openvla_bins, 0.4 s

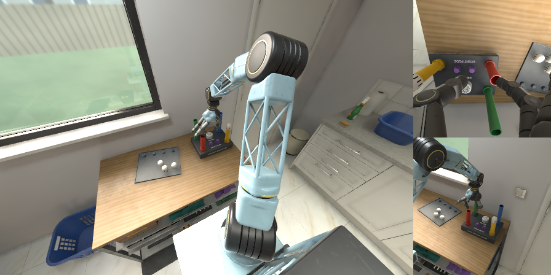R 27 -54 994, -5 73 68, -91 25 -34, 56, tips 0 -41 176, 30 124 157, 0 39 178, -30 121 160. Base. Camera 938, 0 -72 -69

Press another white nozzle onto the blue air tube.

62 159 114 129 93 94 94 128 128 128 128 128 128 128 128 128 128 128 128 128 128 128
